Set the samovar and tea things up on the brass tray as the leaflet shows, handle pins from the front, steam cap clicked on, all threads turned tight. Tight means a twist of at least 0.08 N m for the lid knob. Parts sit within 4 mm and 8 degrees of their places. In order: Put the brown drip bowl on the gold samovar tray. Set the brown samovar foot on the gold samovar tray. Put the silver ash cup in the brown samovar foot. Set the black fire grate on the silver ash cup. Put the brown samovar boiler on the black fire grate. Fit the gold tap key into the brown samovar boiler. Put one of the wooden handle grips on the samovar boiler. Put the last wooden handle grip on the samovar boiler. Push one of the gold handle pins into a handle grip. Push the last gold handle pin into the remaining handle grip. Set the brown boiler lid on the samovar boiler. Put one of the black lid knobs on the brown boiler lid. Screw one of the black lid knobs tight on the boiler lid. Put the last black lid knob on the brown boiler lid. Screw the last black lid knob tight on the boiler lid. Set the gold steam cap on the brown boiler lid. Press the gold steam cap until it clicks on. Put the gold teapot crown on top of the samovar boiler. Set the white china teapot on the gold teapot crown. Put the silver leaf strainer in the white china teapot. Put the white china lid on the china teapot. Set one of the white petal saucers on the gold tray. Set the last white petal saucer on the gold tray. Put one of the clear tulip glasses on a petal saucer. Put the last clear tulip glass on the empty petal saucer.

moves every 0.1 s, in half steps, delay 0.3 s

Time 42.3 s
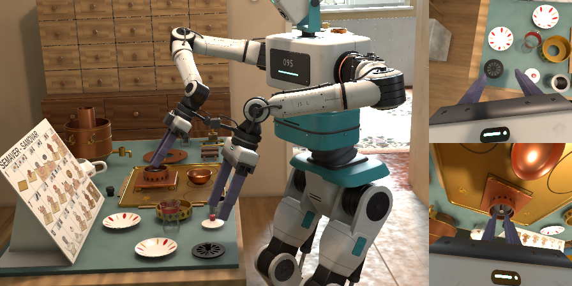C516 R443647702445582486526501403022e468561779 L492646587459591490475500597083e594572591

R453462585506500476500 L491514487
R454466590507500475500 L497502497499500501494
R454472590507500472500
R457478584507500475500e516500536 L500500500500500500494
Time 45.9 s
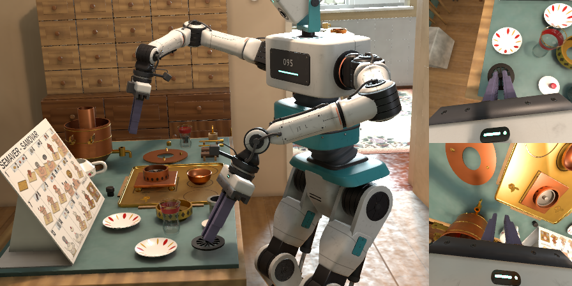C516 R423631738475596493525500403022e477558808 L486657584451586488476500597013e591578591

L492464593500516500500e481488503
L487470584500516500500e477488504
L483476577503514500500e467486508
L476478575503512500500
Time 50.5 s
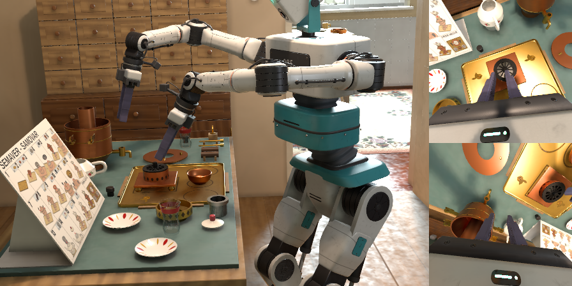C516 R412619745474596490533499406049e478557809 L451640695453588509519500598027e532572636

R419462535495468510500 L573500411499484490500
R415476534495468510500 L572498409499484490500
R418494525495472510500 L570498408499482490500e566486438
R431514516497478508500 L570496408500480492500e570486443
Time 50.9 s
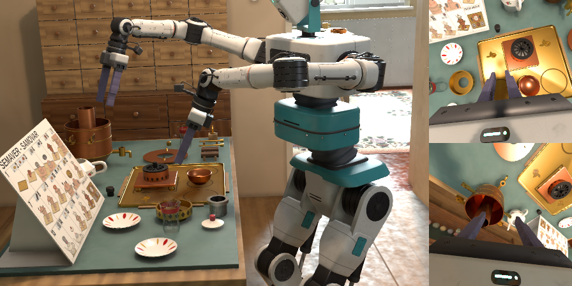C516 R397607752472594481554499416086e478556808 L467639676458591502506500600027e542566620

R453520507498484507500 L570494408500480492500e574488447
R477512502 L567492407500480492500
R493502501 L567490407500478492500
L566486406502476493500
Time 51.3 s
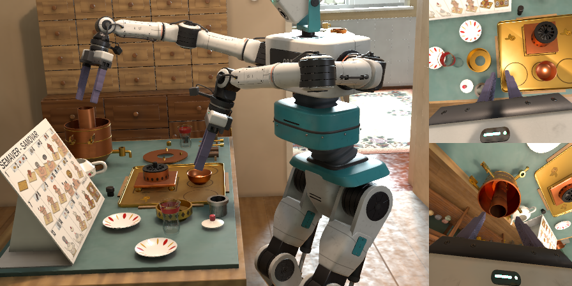C516 R381607757472592472569499428086e472558797 L482638656463593497492500600027e557564606

L563484406500474494500
L565486407500474494500e582496475
L565486407500476494500e580496482
L566486409502476493500
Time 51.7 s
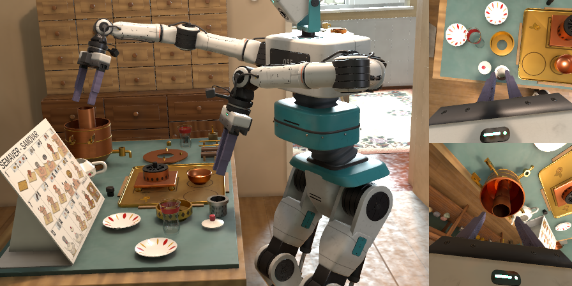C516 R380608757471591471570500429086e471559794 L497635636468595493475499597027e575563596

L561488416502478493500
L554492428502480493500
L537494451500486494500
L518498478
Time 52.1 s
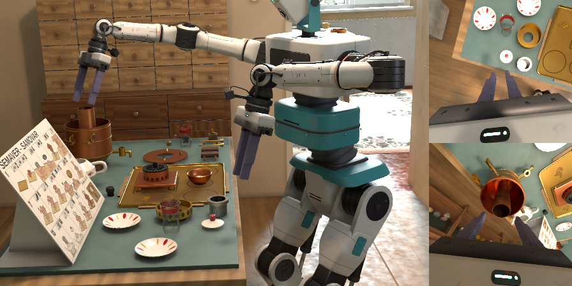C516 R380608757471591471570500429086e471559795 L511632616474596489458499591027e594563591

hold
hold
L499500501500500500500
R500516500
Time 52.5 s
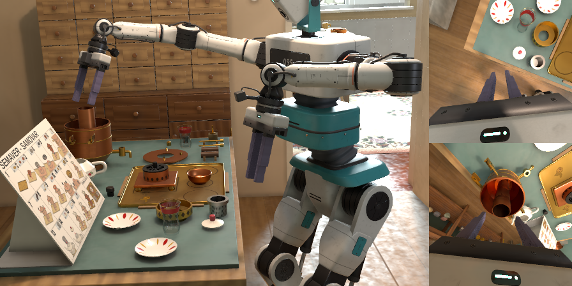C516 R380608757471591471570500429086e471559795 L517631607477597487451500587027e603565591

R500544500
R500562503
R499564501
R500548500
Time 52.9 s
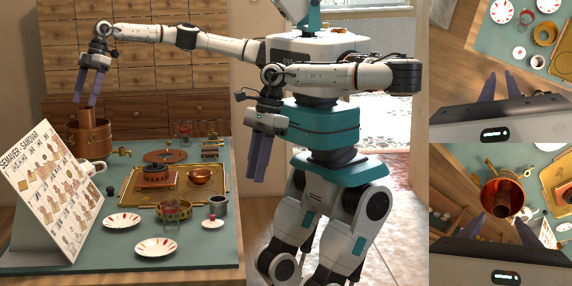C516 R380610757471591471570500429086e471559795 L517631607477597487451500587027e603565591

R500522500
hold
hold
R501500499500500500463
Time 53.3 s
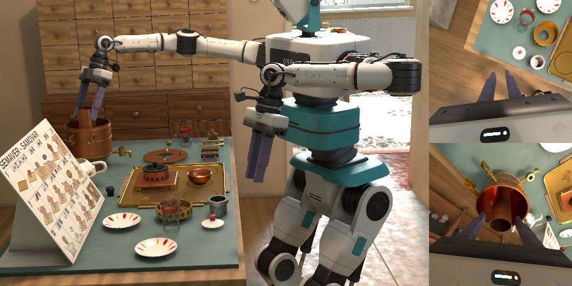C516 R380622757471591471570500429086e471564798 L517631607477597487451500587027e603565591

hold
hold
hold
hold
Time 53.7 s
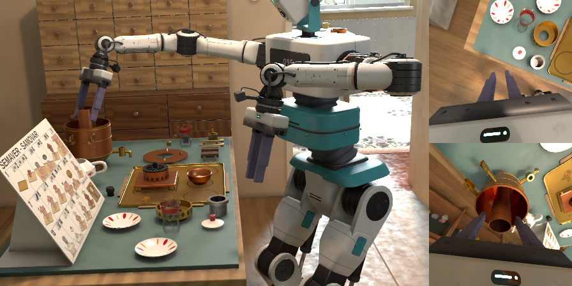C516 R380622757471591471570500429086e471565798 L517631607477597487451500587027e603565591

hold
R500500500
hold
R500500500500498500492
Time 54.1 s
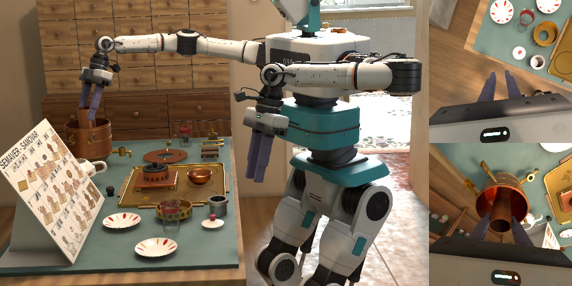C516 R380622757471591471570500429056e471565798 L517631608477597487451500587027e603565591

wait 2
R504486496
R510470491
R528456475
R546446456
R565448444497500500500e522468534
R574444442e521470529
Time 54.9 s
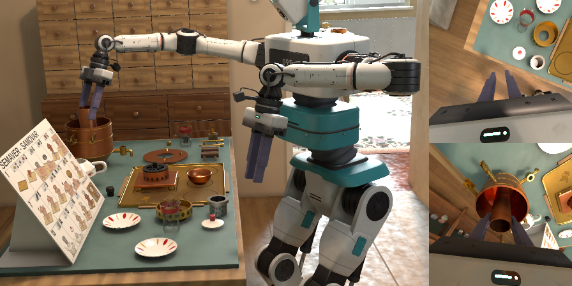C516 R381620756471592472571500429056e472564799 L517631608478597487451500587027e603565591

R577448439e519476524
R576452438
R573456437 L501500499
R571456439
